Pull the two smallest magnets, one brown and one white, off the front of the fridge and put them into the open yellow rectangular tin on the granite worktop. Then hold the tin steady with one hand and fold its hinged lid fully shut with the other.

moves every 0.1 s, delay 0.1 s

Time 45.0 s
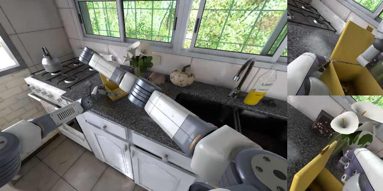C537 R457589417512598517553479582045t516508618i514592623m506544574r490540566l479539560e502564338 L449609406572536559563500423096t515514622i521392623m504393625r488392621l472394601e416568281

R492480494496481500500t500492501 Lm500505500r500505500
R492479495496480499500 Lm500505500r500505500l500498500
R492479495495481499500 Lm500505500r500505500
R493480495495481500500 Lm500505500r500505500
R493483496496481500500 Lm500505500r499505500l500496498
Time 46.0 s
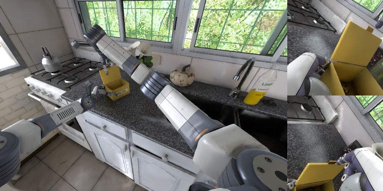C537 R450573413505600508490493599064t515493624i515601625m506544574r490540566l479539560e513561343 L449608406572536559563500423096t515512623i521394624m504404625r487403621l472394601e416567281

R498498504496482500500 Lt500478504i500514504m500511500r500506501l500499499
R498497504496481500500 Li500511503m500512500l500498499
R498498504496481500500 Lr500505500
R498498504496481500500
R498499504496481500500 Lt500477504m500509500l500501501
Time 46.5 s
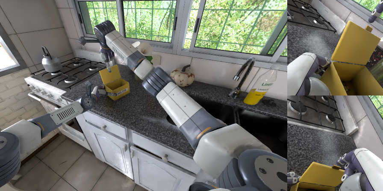C537 R449572415504600501458501591064t515493624i515601625m506544574r490540566l479539560e514558344 L449608406572536559563500423093t515510624i521398626m504405625r488405622l472394601e416568281

R499504504496483500500
R499512503496486500500 Li500509502r500504500l500502501
R500520502497489500500
R501522500498491500500 Lt499477504l500502501
R507515493499495500500 Li500507502l500502501
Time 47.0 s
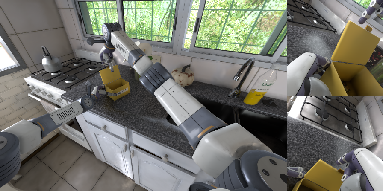C537 R448576417505600495434507575064t515493624i515601625m506544574r490540566l479539560e512554343 L449608406572536559563500423093t515510624i521399626m504405625r488405622l472398603e416568281

R513504485500497500500 Lr500505501l500502501
R519498479500499500500 Ll500502501
R521498477 Li500510503l499502501
R520500477e530522504 Lr500503500l499502501
R519503477e529519503
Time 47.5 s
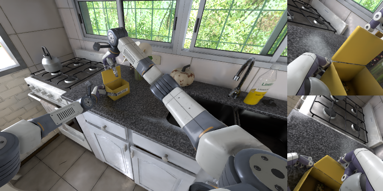C537 R455579409505600495430507571064t515493624i515601625m506544574r490540566l479539560e523567346 L449608406572536559563500423094t515510624i521397625m504405626r488405622l473404606e415568281

R519509478 Li500508502l500502501
R518513480
R516517482
R514520483
R511522487
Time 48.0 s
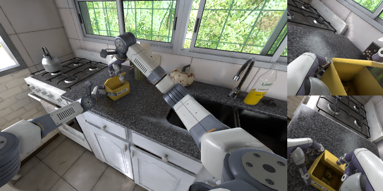C537 R464583398505600495430507571064t515493624i515601625m506544574r490540566l479539560e537578346 L449608405572536559563500423093t515510624i521398626m504405626r488405622l472407608e415568281

R508521491
R505518494
R503515496
R502513498
R501512499
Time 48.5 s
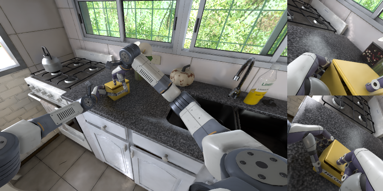C537 R468593393505600495430507571064t515493624i515601625m506544574r490540566l479539560e544586344 L449608405572536559563500423093t515510624i521398626m504405626r488405622l472407608e415568281

R501511500
R501512500
R500513500 Lt501478504r501505501l500499500
R500514500
R500514501
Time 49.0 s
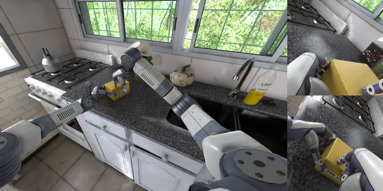C537 R468596393503600497430505571065t515493624i514602625m506544574r490540566l479539560e546588343 L449608406572536559563500423093t514509624i520397625m504404626r488404622l472407608e415568282

Ri502499501
Ri502498501 Lt501479503m500511499r500504500
hold
Ri502498501
R500510501 Lt500491502i500505501m500506500r500502500l500499500
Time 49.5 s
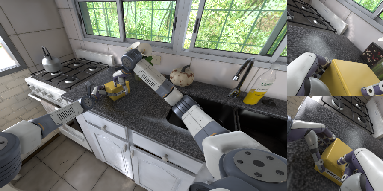C537 R468597393502600498430503571065t515493624i514602625m506544574r490540566l479539560e546589343 L449608406572536559563500423092t515507624i520397625m504404625r488404622l473407608e415568282

R500505501 Lt500501500i500501500m500500501r500500501l500499500
R500498501i503497501 Lt500503499i500498499m500498500r500498500l500498499
R500488501i502497501 Lt500504499i500495498m500496500r500496500l500497499
R504478500 Lt500507496i500489495m500485497r500485497l499488494
R510470499i499500500 Lt500516491i500488494m500482494r500481494l499479488
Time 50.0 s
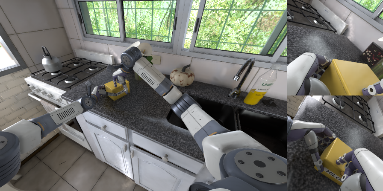C537 R469595393504600496430506571064t515493624i517600626m506544574r490540566l479539560e545587343 L449608406572536559563500423096t515511623i520396624m504402626r488402622l473407608e416568281

R517468498i499501500 L498498498t498512493r500486495
R523468497i499501499 L495497495t500505497r500493496
R527470498 L490495491i501499499
R526471498 L485493487
R521476498 L480490483t501499500
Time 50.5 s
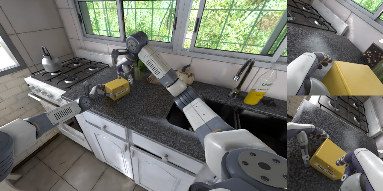C537 R478579392505600495430507571063t515493624i516598626m506544574r490540566l479539560e548580346 L447607404572536559563500423096t514524617i521384618m504384620r487384616l472388597e412565280

R515483498 L475487479
R508492499 L472486476
R503497500 L471486476
R500499500 L476488480
R500500500 L483491486
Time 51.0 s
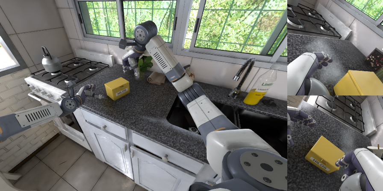C537 R484572391505600495430507571062t515493624i516596626m506544574r490540566l479539560e552577346 L434601393572536559564500423096t515523617i521384618m504384620r487383616l472388597e398555272

L491495492
L496498497
hold
hold
hold
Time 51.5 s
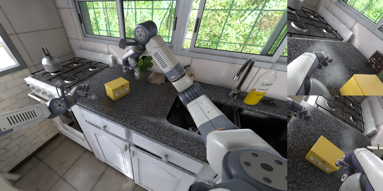C537 R484572391505600495430507571062t515493624i516596626m506544574r490540566l479539560e552577346 L429598389572536559563500423096t515523617i521384618m504384620r487383616l472388597e393553268

hold
hold
hold
hold
hold
